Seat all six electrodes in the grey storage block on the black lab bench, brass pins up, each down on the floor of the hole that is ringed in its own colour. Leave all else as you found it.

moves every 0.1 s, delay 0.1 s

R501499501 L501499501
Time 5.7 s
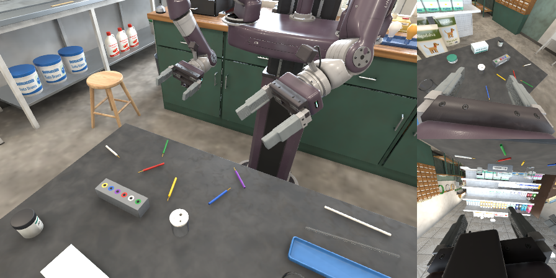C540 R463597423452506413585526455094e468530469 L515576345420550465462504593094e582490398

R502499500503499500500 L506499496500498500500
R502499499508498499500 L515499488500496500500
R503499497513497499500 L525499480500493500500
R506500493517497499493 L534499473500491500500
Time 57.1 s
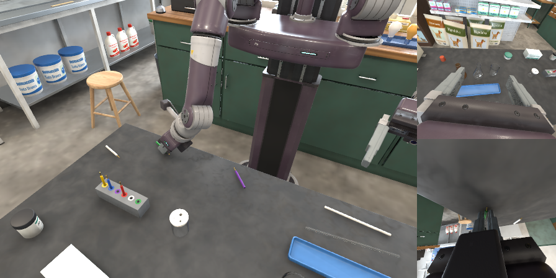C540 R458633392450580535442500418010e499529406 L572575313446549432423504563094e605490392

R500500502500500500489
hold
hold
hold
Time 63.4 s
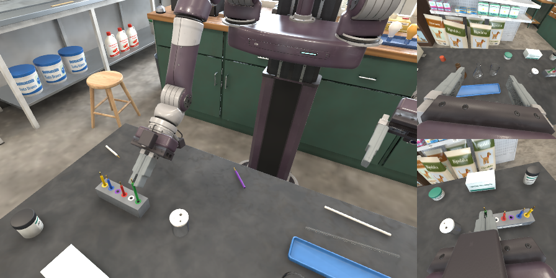C540 R452613338462555426411500545005e491524416 L572575313446549432423504563094e605490392

R501503501
R500503501
R500503501
hold
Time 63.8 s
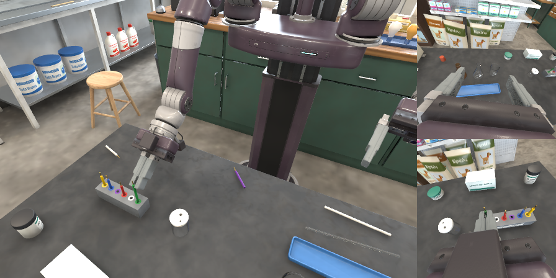C540 R452614338462555426411499545005e491525416 L572575313446549432423504563094e605490392

hold
R500500502
hold
hold
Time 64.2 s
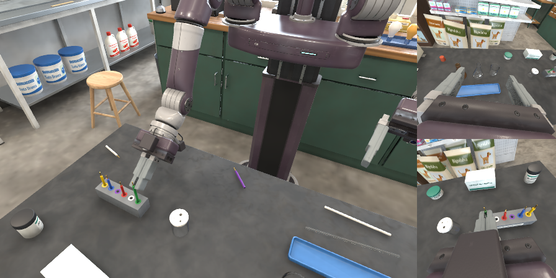C540 R452615338462555426411499545005e491526416 L572575313446549432423504563094e605490392

R500503501
R500506501
R500509501
R500509501
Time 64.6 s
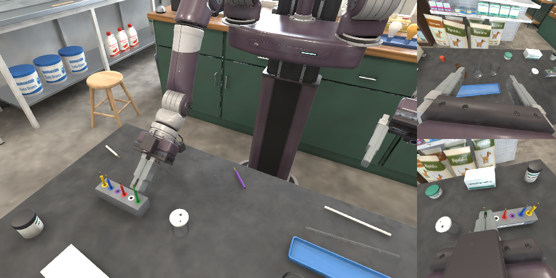C540 R452617338462555426411499545005e491527415 L572575313446549432423504563094e605490392

R501509502
R501506501
R500504501
R500501501
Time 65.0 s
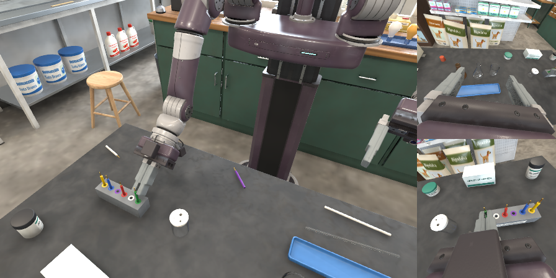C540 R452621338462555426411499545005e491531415 L572575313446549432423504563094e605490392

R500500501
R500500501500500500510
R500500501500500500507
R500500501
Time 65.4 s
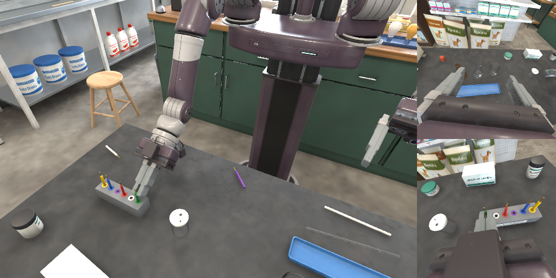C540 R452621338462555426411499545015e491532415 L572575313446549432423504563094e605490392

hold
hold
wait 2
R504490512
R506481523502499501500
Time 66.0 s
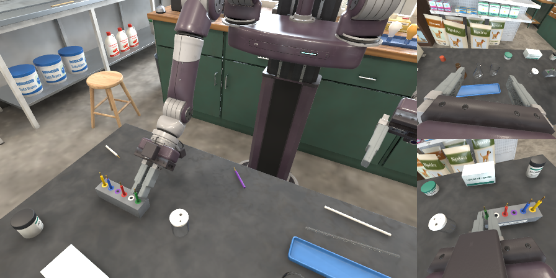C540 R452622338462555426411499545012e491532415 L572575313446549432423504563094e605490392

R505480526507495502500
R501484523512491503500
R497488521515490504500
R495489521516489504500
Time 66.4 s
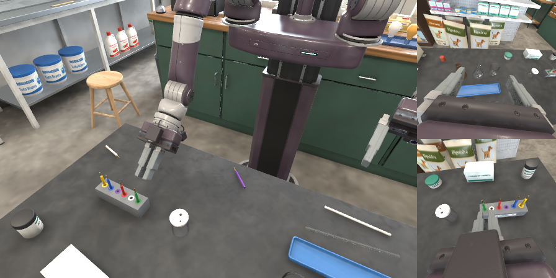C540 R454615347465561429408493539012e490520419 L572575313446549432423504563094e605490392

R493491521517489504500
R492492521517489505500
R490494521516489505500
R489495522516489504504
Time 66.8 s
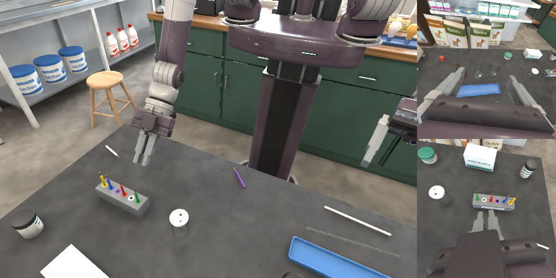C540 R451611355471574439404479521012e487510422 L572575313446549432423504563094e605490392

R487497522516490504500
R486497520516490504500
R488499515513492504503
R491500511509494503500
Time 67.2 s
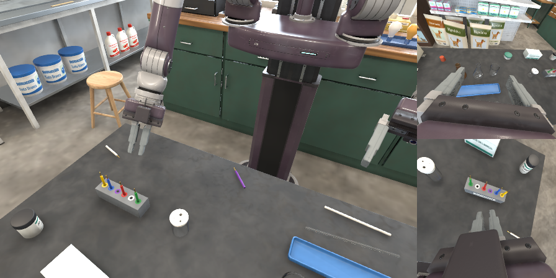C540 R446610364474584453404470500016e483505424 L572575313446549432423504563094e605490392

R493500509507496502500
R493499509507496502500
R492499509507496503500
R493500509507496502500
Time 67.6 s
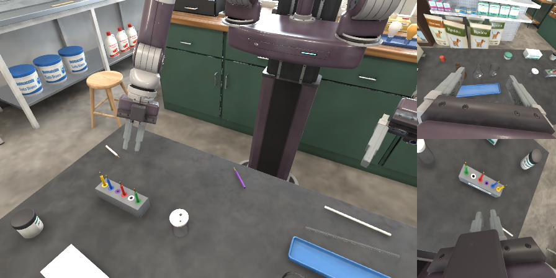C540 R442610368474588462406467489019e480502422 L572575313446549432423504563094e605490392

R494501508506496501503
R494501508506495500500
R494500507506495501500
R492501508508494502500
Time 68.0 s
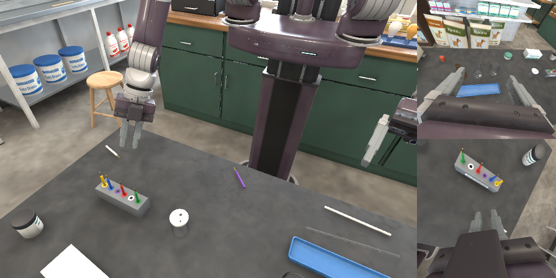C540 R439611371473591468408466480022e479502422 L572575313446549432423504563094e605490392

R487502512511492503500
R484504516514491504504
R483506516516490505500
R483507515516489505503
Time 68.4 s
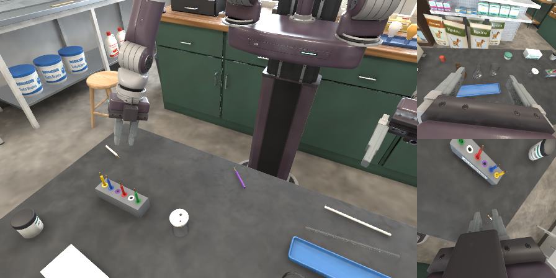C540 R434612376472594480412467465026e477504422 L572575313446549432423504563094e605490392

R483507514516489505500
R484507514516490505500
R485508513516490505500
R486509511516489505503
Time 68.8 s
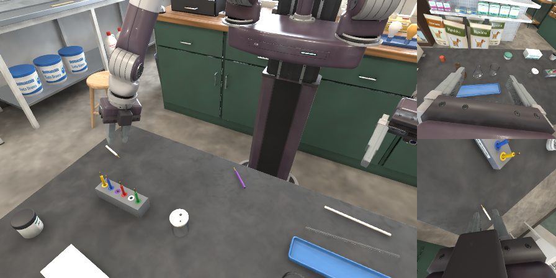C540 R427616382468595497421472445029e475511420 L572575313446549432423504563094e605490392

R487510510516489505500
R489511509515489506500
R491511508515489506500
R492511506516489506500
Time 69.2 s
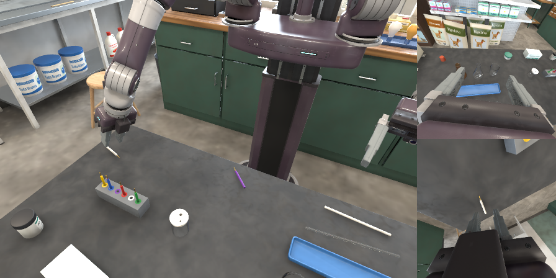C540 R421620386461591513433482428032e475520418 L572575313446549432423504563094e605490392

R494512505516489505500
R496511503514490505500
R498508502512492505500
R499504502508494503500
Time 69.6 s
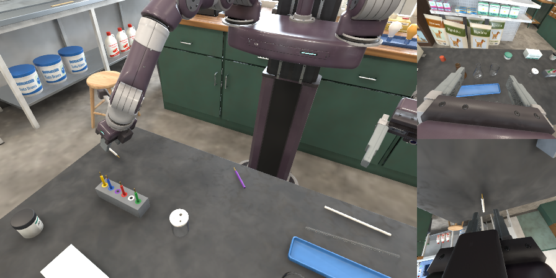C540 R418625387452584526446495416032e477532415 L572575313446549432423504563094e605490392

R500502501504497502500
R500501501
R501501501
hold
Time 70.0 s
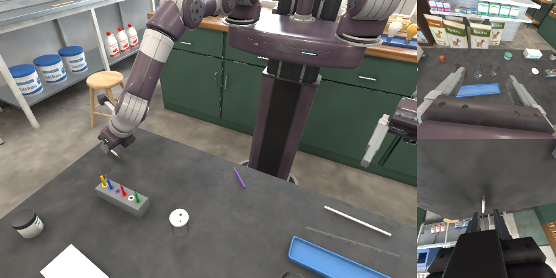C540 R418627388448580530450500413032e478537414 L572575313446549432423504563094e605490392

hold
R500499501
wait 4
R501498501
hold
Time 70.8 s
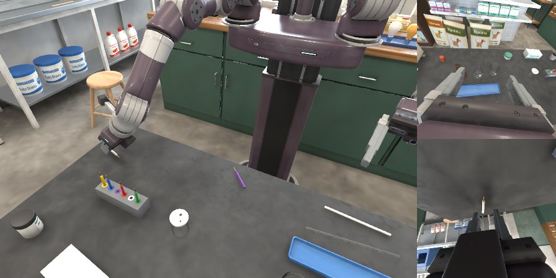C540 R418627388448580530450500413032e478537414 L572575313446549432423504563094e605490392

hold
hold
R502505502
R503511502
R502512502
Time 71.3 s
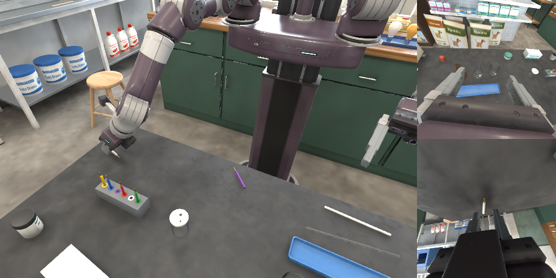C540 R418628388448580530450500413032e478537414 L572575313446549432423504563094e605490392

R502509502
R501506502
R501505501
R500503501
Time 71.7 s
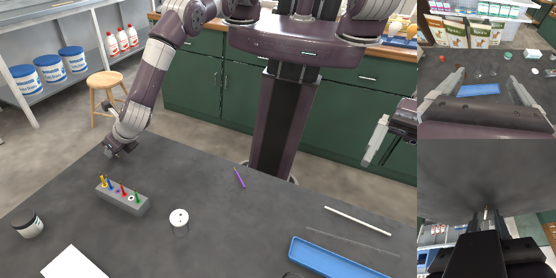C540 R419632388448580530450500413032e479541414 L572575313446549432423504563094e605490392

R500501501
hold
hold
R501500501500500500468
hold
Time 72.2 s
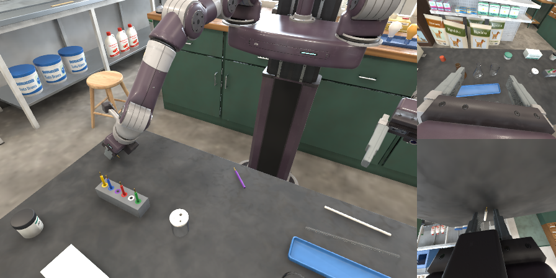C540 R419633388447580530450500413032e479543414 L572575313446549432423504563094e605490392

hold
hold
R500500502500500499500
R500501502498500496500
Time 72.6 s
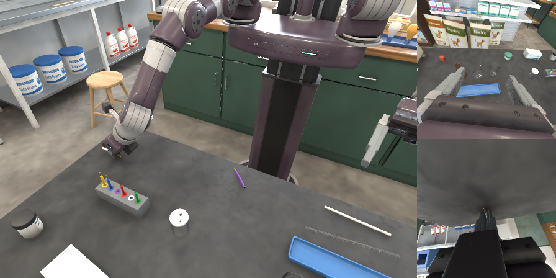C540 R419633388447580530450500413005e479543414 L572575313446549432423504563094e605490392

R500501502496500494500
R500501502497500495500
hold
hold
